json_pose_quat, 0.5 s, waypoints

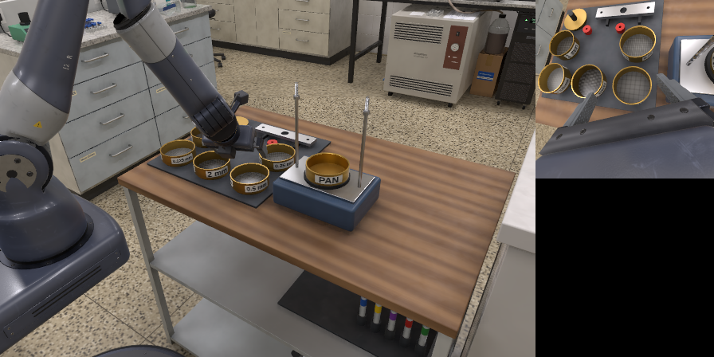R 512 -90 132, 62 26 -74, 38 -93 -1, 110. Base. Camera -146 -687 628, 66 52 -55, 59 -80 -4
{"arm": {"position": [0.512, -0.090, 0.132], "rotation": [0.071, -0.916, -0.179, -0.351], "gripper": 0.110}, "base": [0.000, 0.000, 0.000]}

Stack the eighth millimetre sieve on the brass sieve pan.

{"arm": {"position": [0.503, 0.104, 0.114], "rotation": [0.120, -0.882, -0.310, -0.334]}}
